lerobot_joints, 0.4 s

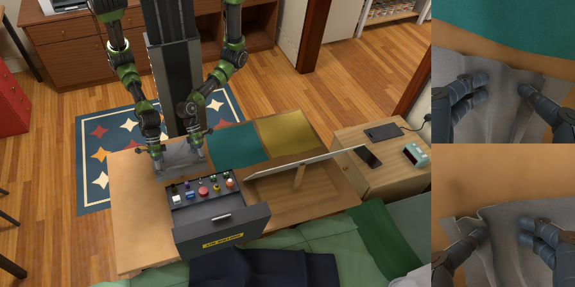R joints -10 -28 108 -17 -42 -154, 350 -199 17, 1 0 -100, -99 14 -1, 36, tips 0 -27 145, 12 27 146, -12 26 146. L joints -55 -11 95 -40 -68 -108, 343 -18 17, 2 0 -100, 99 14 2, 35, tips 0 27 145, 12 -26 146, -12 -26 146. Torso joints 744. Base. Camera 1245 -159 1198, -61 15 -77, 29 96 -4
{"right_j1.pos": -9.7, "right_j2.pos": -27.8, "right_j3.pos": 108.1, "right_j4.pos": -17.0, "right_j5.pos": -41.9, "right_j6.pos": -153.7, "right_grip.pos": 29, "right_thumb_x.pos": 0.0, "right_thumb_y.pos": -26.7, "right_thumb_z.pos": 145.2, "right_index_x.pos": 11.5, "right_index_y.pos": 27.0, "right_index_z.pos": 146.4, "right_middle_x.pos": -11.5, "right_middle_y.pos": 25.6, "right_middle_z.pos": 146.3, "left_j1.pos": -54.5, "left_j2.pos": -10.5, "left_j3.pos": 95.2, "left_j4.pos": -39.5, "left_j5.pos": -68.0, "left_j6.pos": -107.6, "left_grip.pos": 28, "left_thumb_x.pos": 0.0, "left_thumb_y.pos": 26.9, "left_thumb_z.pos": 145.4, "left_index_x.pos": 11.5, "left_index_y.pos": -25.6, "left_index_z.pos": 146.3, "left_middle_x.pos": -11.5, "left_middle_y.pos": -25.7, "left_middle_z.pos": 146.2, "t1.pos": 743.6, "forward.pos": 0.0, "left.pos": 0.0, "turn_left.pos": 0.0}

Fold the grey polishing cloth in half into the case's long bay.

{"right_j1.pos": -9.4, "right_j2.pos": -27.1, "right_j3.pos": 107.5, "right_j4.pos": -16.7, "right_j5.pos": -41.7, "right_j6.pos": -154.1, "right_grip.pos": 0, "right_thumb_x.pos": 0.0, "right_thumb_y.pos": -4.8, "right_thumb_z.pos": 138.4, "right_index_x.pos": 11.5, "right_index_y.pos": 9.5, "right_index_z.pos": 141.9, "right_middle_x.pos": -11.5, "right_middle_y.pos": 8.1, "right_middle_z.pos": 142.3, "left_j1.pos": -53.8, "left_j2.pos": -10.1, "left_j3.pos": 94.7, "left_j4.pos": -39.5, "left_j5.pos": -67.4, "left_j6.pos": -108.0, "left_grip.pos": 1, "left_thumb_x.pos": 0.0, "left_thumb_y.pos": 4.4, "left_thumb_z.pos": 137.6, "left_index_x.pos": 11.5, "left_index_y.pos": -7.5, "left_index_z.pos": 141.3, "left_middle_x.pos": -11.5, "left_middle_y.pos": -7.9, "left_middle_z.pos": 141.2, "t1.pos": 743.4, "forward.pos": -0.1, "left.pos": -0.1, "turn_left.pos": 0.0}
